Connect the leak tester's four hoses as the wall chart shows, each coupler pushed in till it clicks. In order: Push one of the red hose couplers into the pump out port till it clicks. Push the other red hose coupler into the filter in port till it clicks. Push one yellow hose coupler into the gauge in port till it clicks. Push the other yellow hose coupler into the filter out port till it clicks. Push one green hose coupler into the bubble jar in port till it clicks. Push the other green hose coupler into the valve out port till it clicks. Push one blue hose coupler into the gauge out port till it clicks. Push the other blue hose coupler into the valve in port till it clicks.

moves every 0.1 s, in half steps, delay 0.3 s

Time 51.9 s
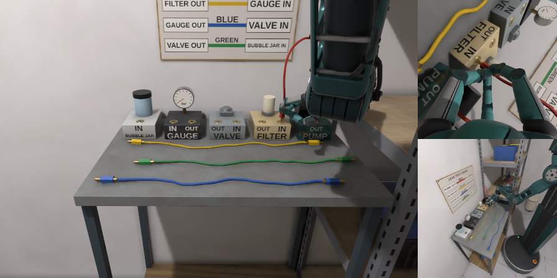C527 R556574444445551566473414544001t500500647i511506652m489506653e550532357

hold
R500504500
hold
R500506498t500501499i481489488m518489488
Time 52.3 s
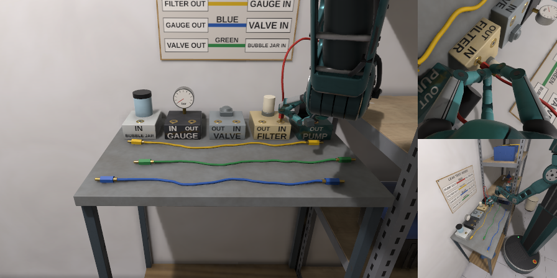C527 R556575446445551566473414544001t500500646i511506653m489506653e550532358

Rt500503498i479488486m521488486
Rt500505497i477487484m523487484
R500504500500500500500t500506496i476486483m524486483
hold
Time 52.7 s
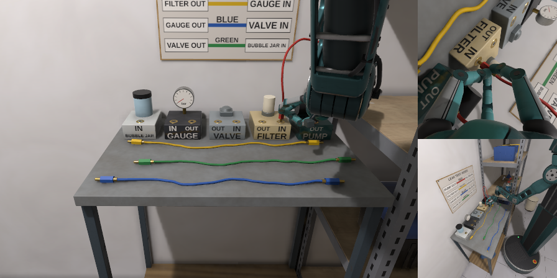C527 R556575445445551566473414544001t500500646i511506653m489506653e550532358

hold
hold
hold
hold
